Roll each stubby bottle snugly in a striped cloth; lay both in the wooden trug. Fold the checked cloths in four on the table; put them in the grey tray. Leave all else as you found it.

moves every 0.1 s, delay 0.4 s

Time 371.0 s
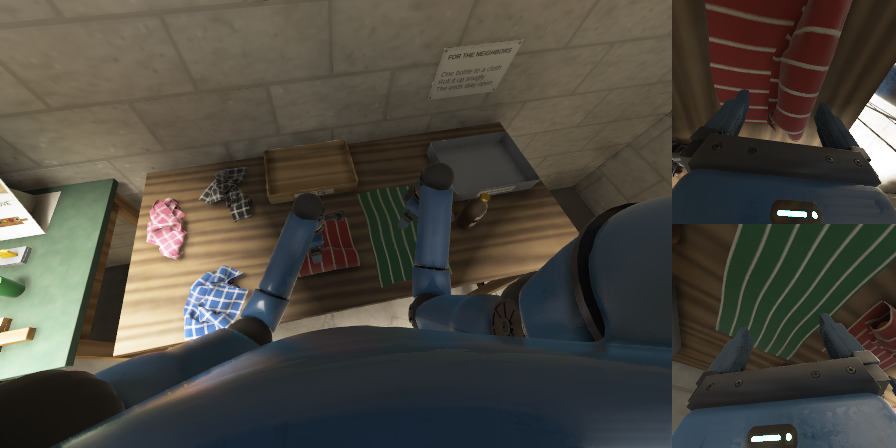C562 R566689356497599514438509422094e559655272 L490700331500600500520500402094e461653257

L499523501
L499516503
L499508505
L499500507
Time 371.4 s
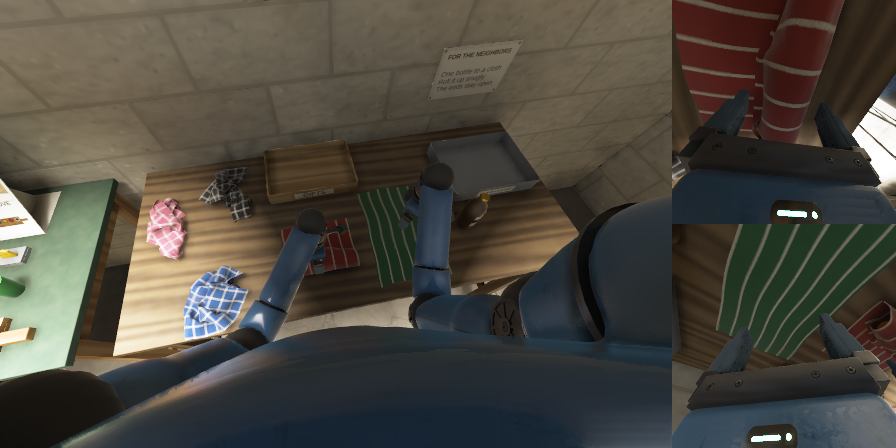C562 R566689356497599514438509422094e559655272 L491710327500600500520500402094e460654254

L499495508
L498493508
L498492508
L498492508
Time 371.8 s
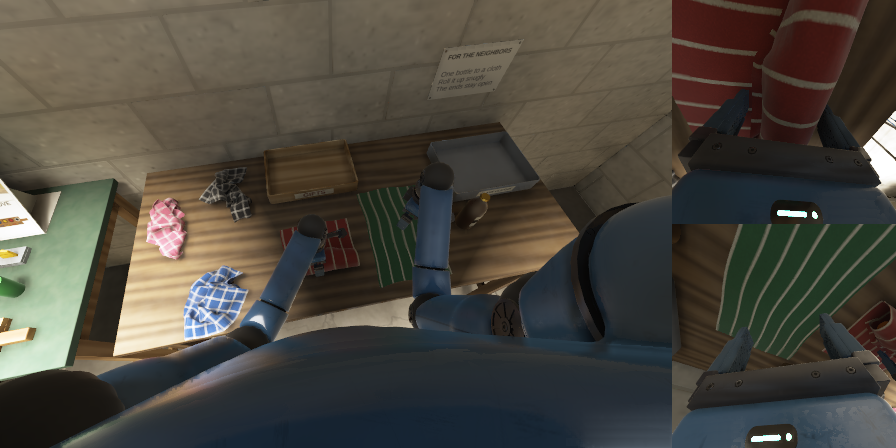C562 R566689356497599514438509422094e559655272 L490718329500600500520500402094e460653255

L499492508
L499492508
L498492508
L498493508
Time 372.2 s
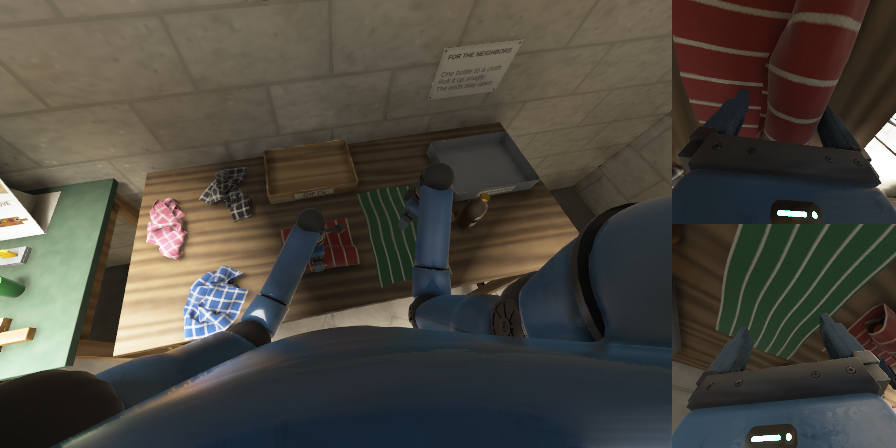C562 R566689356497599514438509422094e559655272 L490715332500600500520500402094e461652257

L498493510
L498492511
L498492511
L498493512
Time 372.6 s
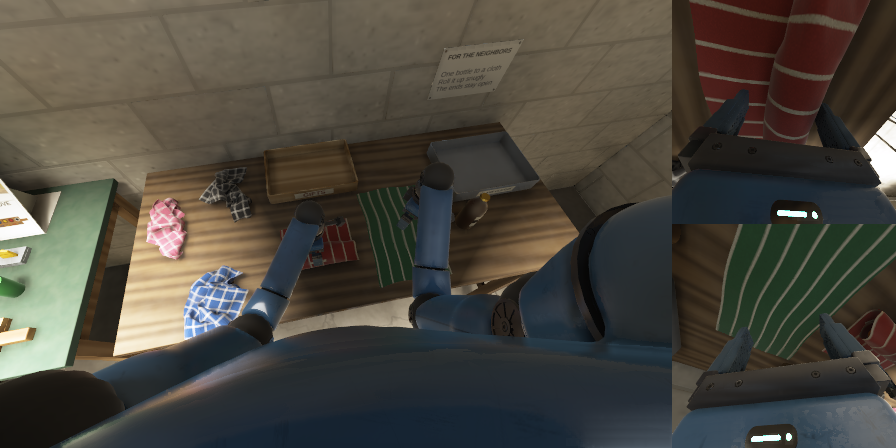C562 R566689356497599514438509422094e559655272 L489712336500600500520500402094e461651261

L497494512
L497495513
L497495514
L497496514
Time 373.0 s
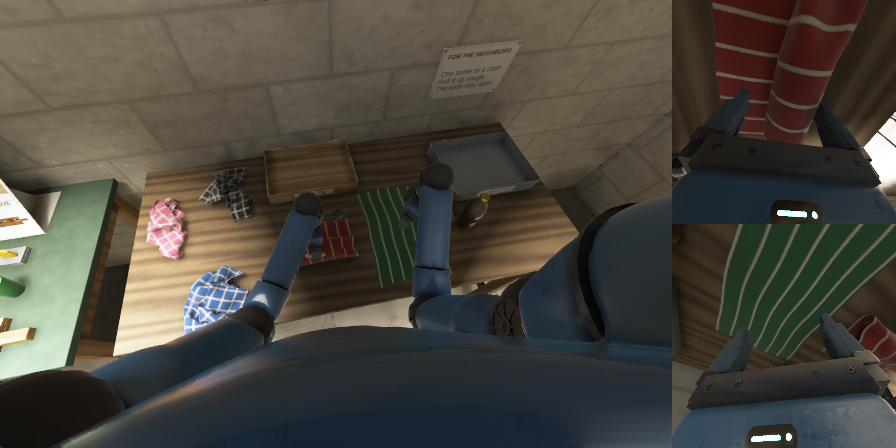C562 R566689356497599514438509422094e559655272 L488708341500600500520500402094e462650265

L498496515
L498497515
L497497515
L496498515
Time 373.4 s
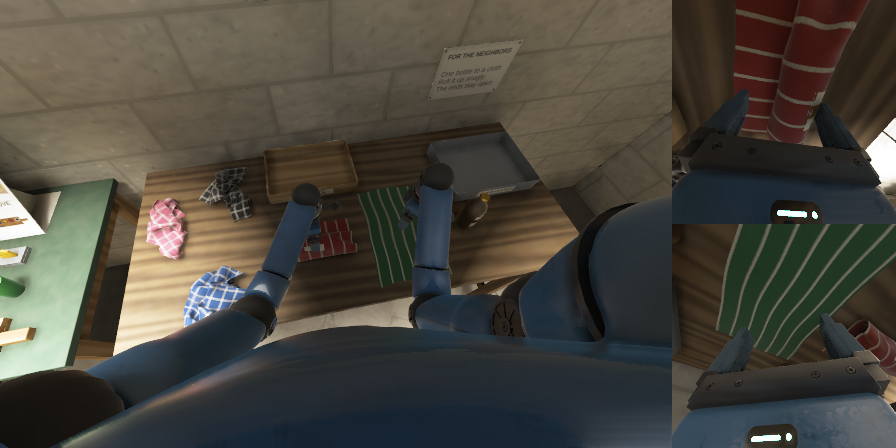C562 R566689356497599514438509422094e559655272 L487706346500600500520500402094e463648270

L497499515
L498499514
L497499513
L497500511
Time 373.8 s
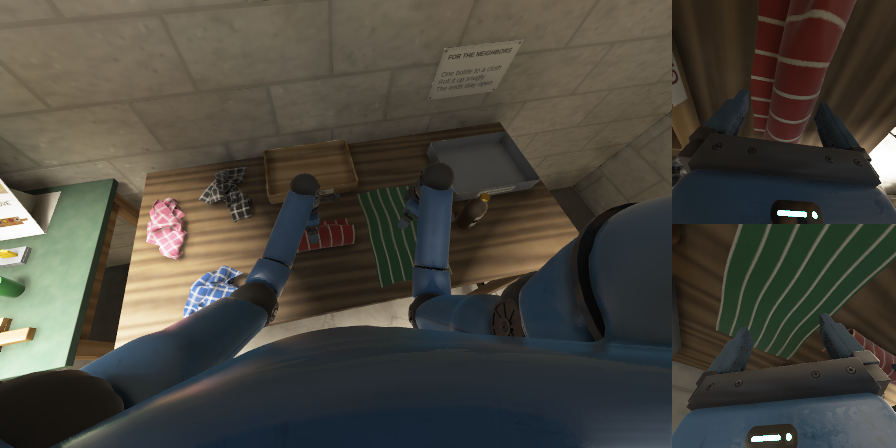C562 R566689356497599514438509422094e559655272 L486705353500600500520500402094e464644276

L498500510
L498500509
L499500508
L499501504
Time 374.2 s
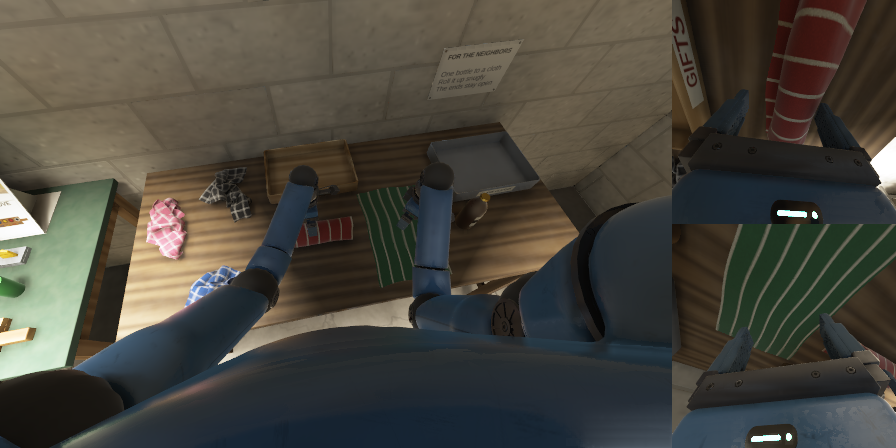C562 R566689356497599514438509422094e559655272 L484705359500600500520500402094e464641282

L499501503
hold
hold
hold
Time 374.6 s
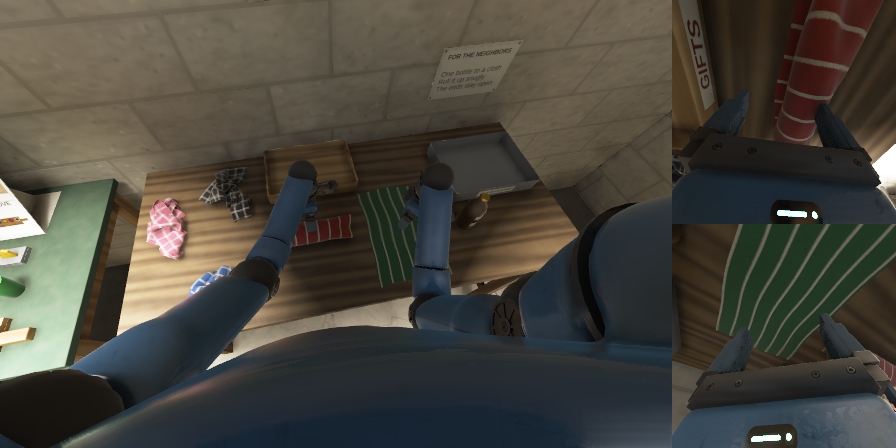C562 R566689356497599514438509422094e559655272 L483704364500600500520500402094e464638287

L500499499
L500497498
L501494496
L502492492
L503493488
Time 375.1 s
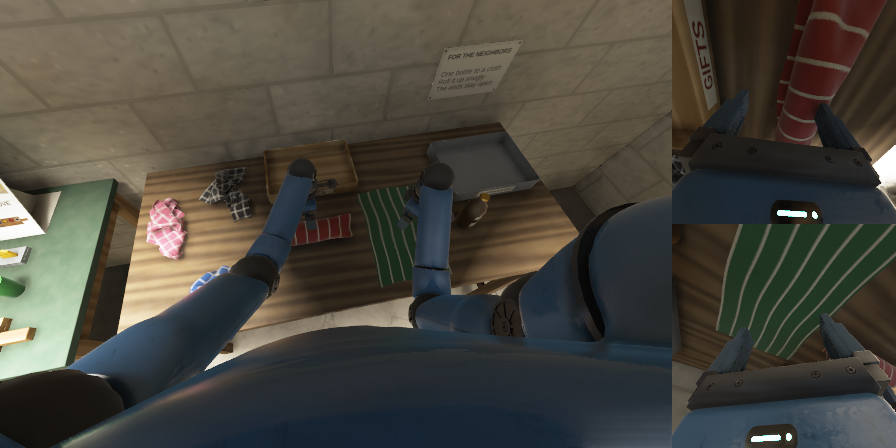C562 R566689356497599514438509422094e559655272 L483704365500600500520500402094e464637287

L503498484
L503505483
L503512484
L502518488
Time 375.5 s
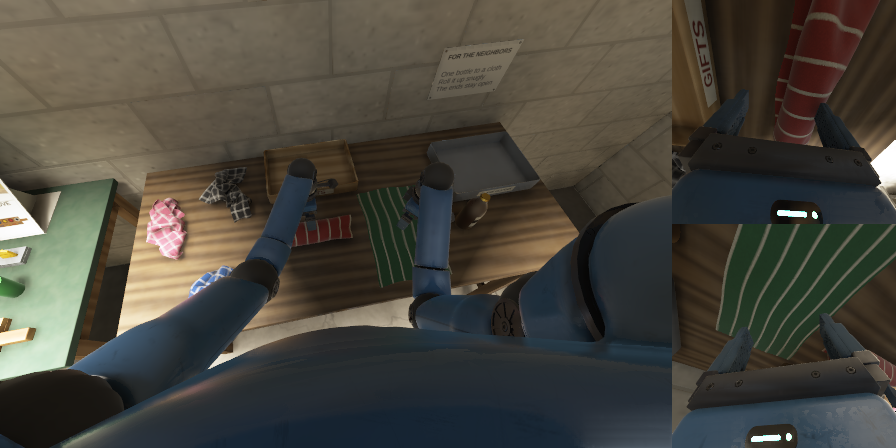C562 R566689356497599514438509422094e559655272 L484702363500600500520500402094e464639285

L501521493
L501522497
L500521500
L499515503
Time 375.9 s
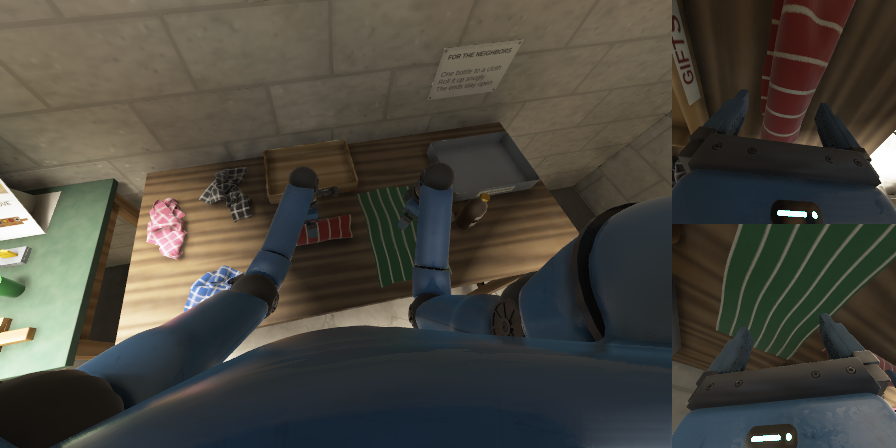C562 R566689356497599514438509422094e559655272 L485704356500600500520500402094e464643278

L499509505
L499502507
L498496508
L498493508
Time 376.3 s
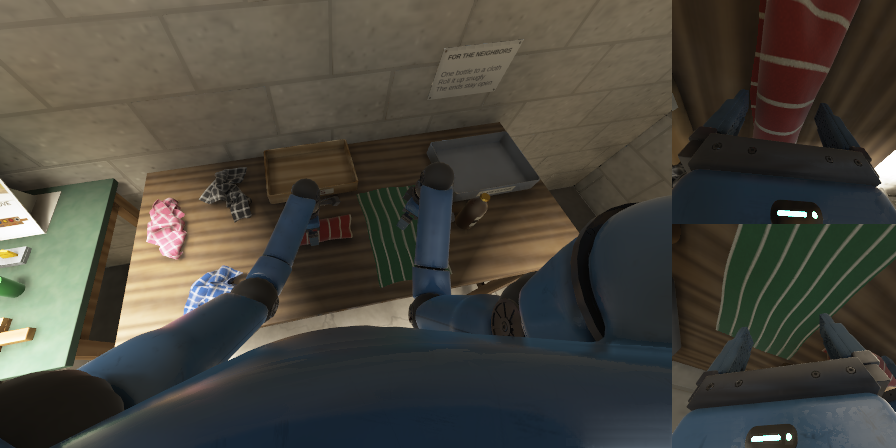C562 R566689356497599514438509422094e559655272 L485714354500600500520500402094e464643278

L499492507
L499492508
L498493508
L498493508
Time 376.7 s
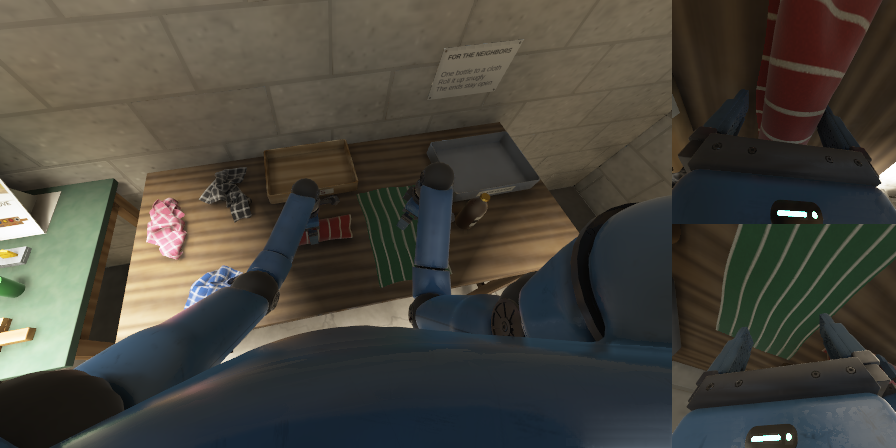C562 R566689356497599514438509422094e559655272 L485715357500600500520500402094e464641281

L498493508
L498493508
L498494508
L499494509
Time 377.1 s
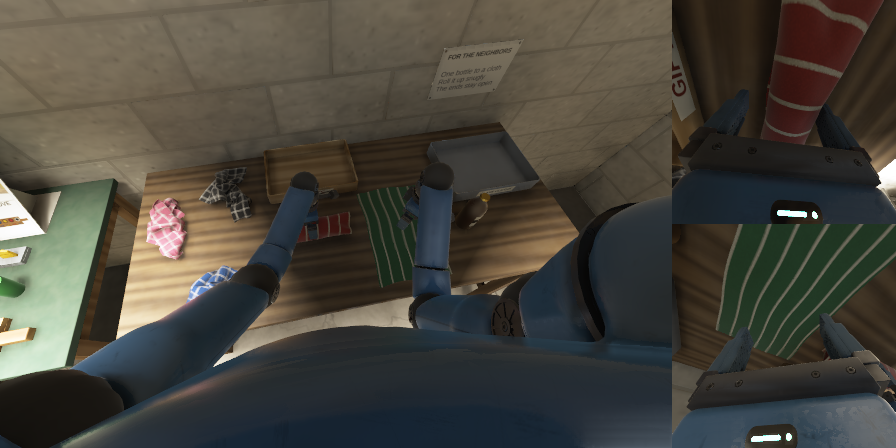C562 R566689356497599514438509422094e559655272 L484712360500600500520500402094e464639284

L499495509
L499496508
L498496508
L498496507
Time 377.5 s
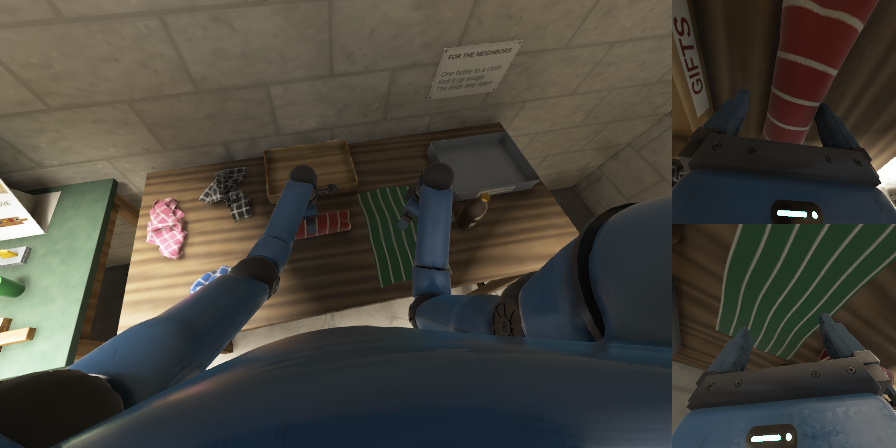C562 R566689356497599514438509422094e559655272 L483709364500600500520500402094e465637287

L499496507
L499498506
L499497506
L499494504
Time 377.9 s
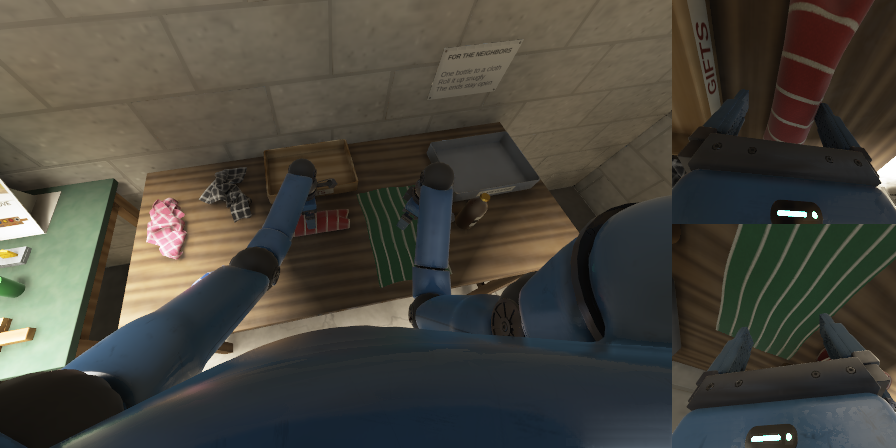C562 R566689356497599514438509422094e559655272 L482707368500600500520500402094e465634291

L499491501
L499487498
L497485494501501500500
L492484489503503501500
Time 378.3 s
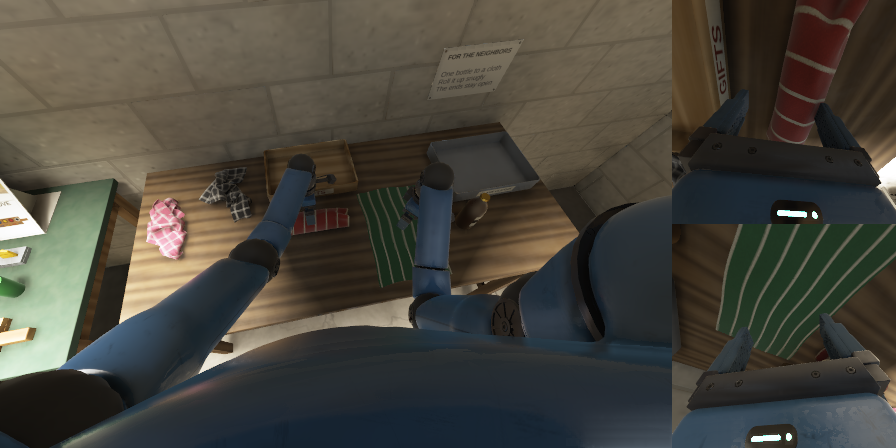C562 R566689356497599514438509422094e559655272 L482706371500600500520500402094e465631294

L486485485504504502500
L480487482505506502500
L475488480507508502500
L476489480507507502500
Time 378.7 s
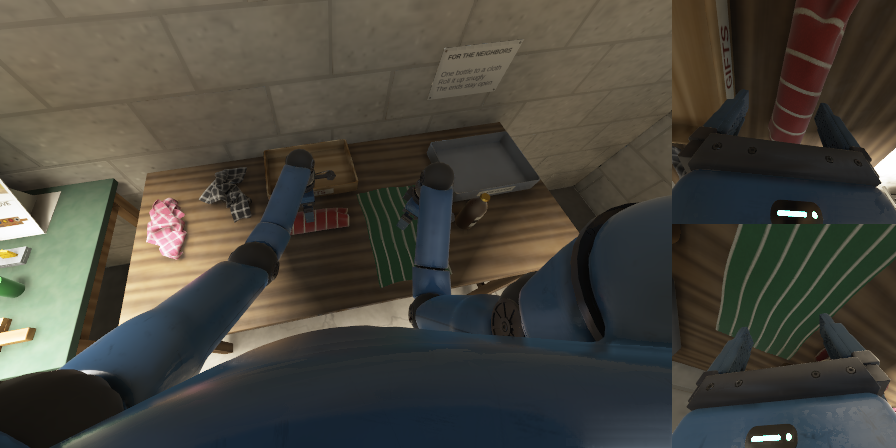C562 R566689356497599514438509422094e559655272 L481701370500600501519501402094e464633292

L479491483506506502500
L485495488504505502500
L491497493502503501500
L496498497
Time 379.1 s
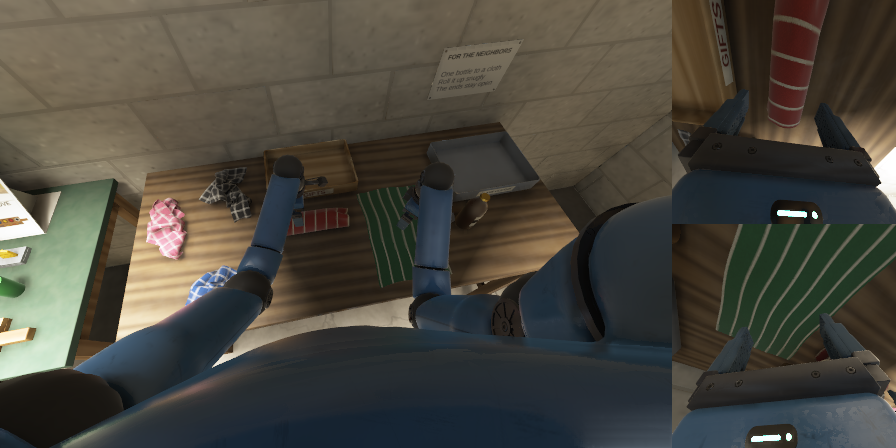C562 R566689356497599514438509422094e559655272 L473694363498600510510510401094e460644278

hold
hold
hold
R502500499500499499500
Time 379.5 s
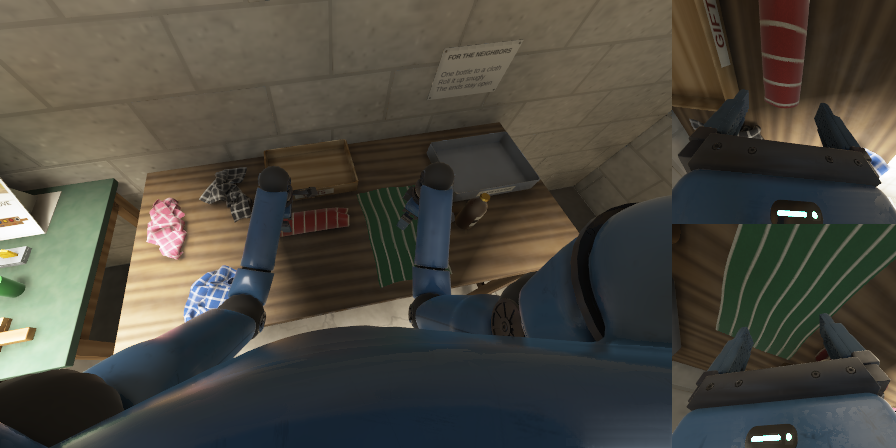C562 R566689356497599514438509422094e559655273 L466691357497599517502517401094e457649270

R505501500499497497500
R509501500498495494500 L500500500
R512502500498493491500
R515503501498491488500
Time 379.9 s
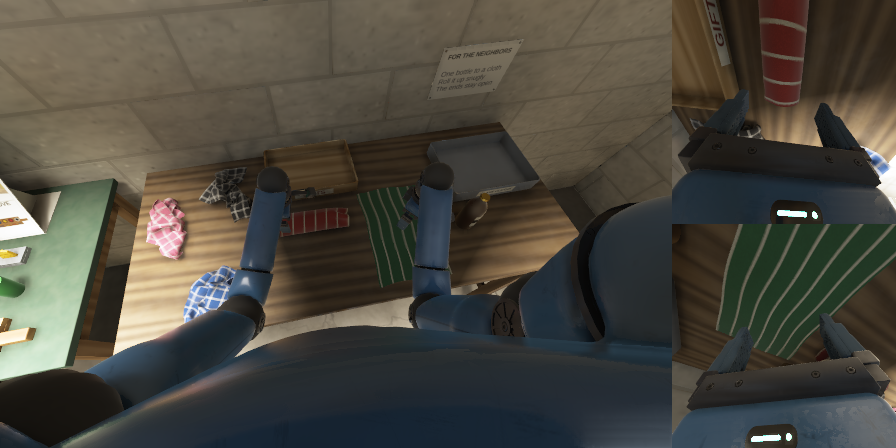C562 R566689356497599514438509422094e559655272 L466691357497599517502517401094e457649269

R518502501498490487500
R519502500498489486500
R518502500498489486500
R518502501497489486500
